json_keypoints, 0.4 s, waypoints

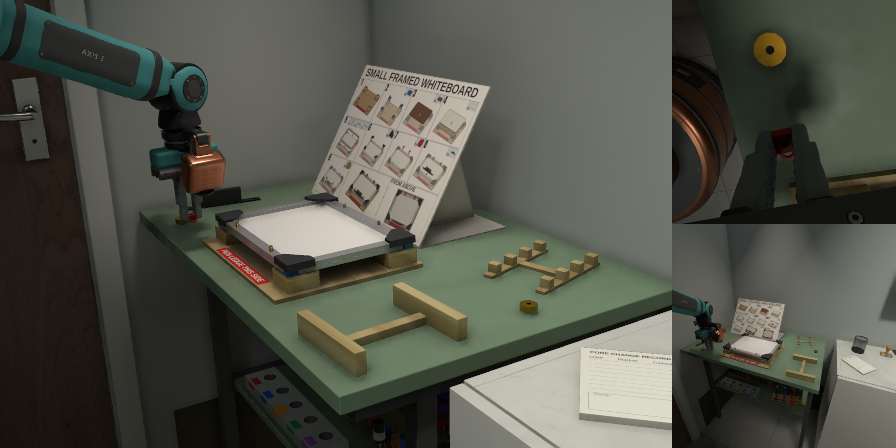R 581 168 839, 0 0 -100, 100 -3 0, 14. Base. Camera 58 -1116 1258, 52 80 -32, 83 -56 -5
{"arm": {"points": [580.7, 168.7, 959.1, 563.9, 169.0, 839.1, 597.9, 167.9, 839.2]}, "base": [0.0, 0.0, 0.000]}

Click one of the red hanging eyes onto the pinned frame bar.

{"arm": {"points": [645.9, 110.9, 994.4, 637.3, 106.7, 874.4, 655.4, 115.7, 874.5]}, "base": [-0.1, 0.1, 0.000]}
